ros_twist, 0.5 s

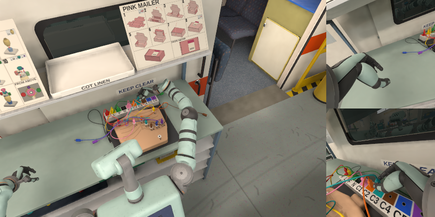R 745 -247 91, -17 80 -57, 98 21 1, 2, tips 13 30 104, 13 51 105, 6 38 53. L 428 363 200, 9 -41 -91, -98 -20 0, 16, tips 13 -19 104, 13 -59 105, 5 -36 62. Base. Camera -170 14 1096, 58 -28 -76, -44 -90 -2

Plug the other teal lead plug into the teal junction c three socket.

right_twist: {linear: {x: -0.001, y: 0.002, z: -0.021}, angular: {x: -0.06, y: -0.02, z: 0.00}}
right_gripper: {position: 0.000}
right_thumb: {thumb_x: 0.000, thumb_y: 0.000, thumb_z: 0.000}
right_index: {index_x: 0.000, index_y: 0.000, index_z: 0.000}
right_middle: {middle_x: 0.000, middle_y: 0.000, middle_z: 0.000}
left_twist: {linear: {x: 0.000, y: 0.000, z: 0.000}, angular: {x: 0.00, y: 0.00, z: 0.00}}
left_gripper: {position: 0.016}
left_thumb: {thumb_x: 0.000, thumb_y: 0.000, thumb_z: 0.000}
left_index: {index_x: 0.000, index_y: 0.000, index_z: 0.000}
left_middle: {middle_x: 0.000, middle_y: 0.000, middle_z: 0.000}
cmd_vel: {linear: {x: 0.000, y: 0.000}, angular: {z: 0.000}}
